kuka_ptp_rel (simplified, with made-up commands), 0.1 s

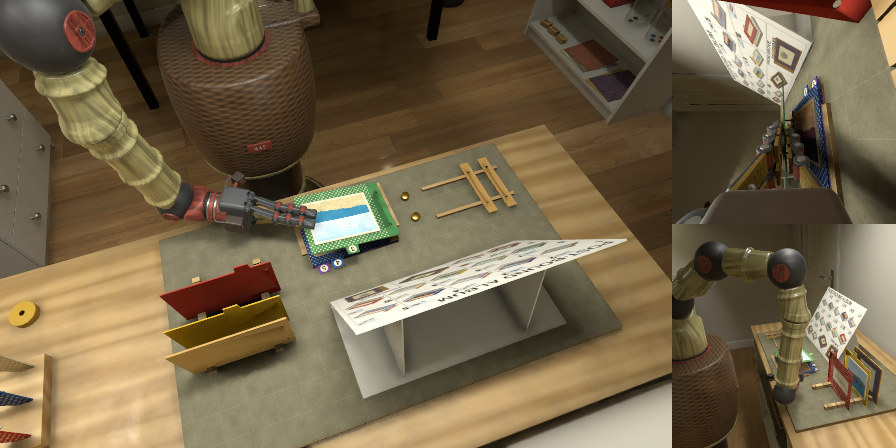R joints 31 53 31 105 83 81 -103, 467 57 75, 38 91 -14, 0 -16 -99, 4. Torso joints 286. Base. Camera 943 12 831, -51 11 -85, 28 96 -4

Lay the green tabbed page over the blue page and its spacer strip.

PTP_REL {A1 -0.01, A2 0.32, A3 0.04, A4 -0.29, A5 0.02, A6 0.00, A7 -0.06}
GRIP(0.0)
